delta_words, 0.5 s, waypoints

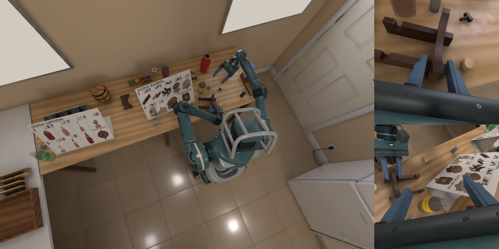R 302 1093 682, -62 58 -53, -74 -66 14, 91. L 308 1325 564, 2 64 77, 100 0 -2, 34. Base. Camera 1380, 7 95 29, 100 -7 0

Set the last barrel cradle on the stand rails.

R right 0 L left 1 up 39 tipaway 0 B500500500
